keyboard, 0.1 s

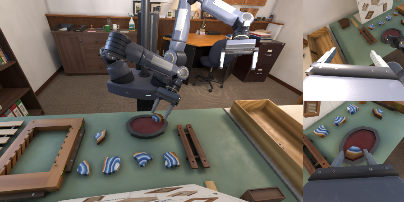R 55 451 519, -43 69 -58, -81 -1 59, 62. L 382 228 595, -22 66 -72, -89 18 43, 110. Base. Camera 1308, 2 59 81, 100 -4 0

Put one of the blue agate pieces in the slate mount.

R> f3 x10
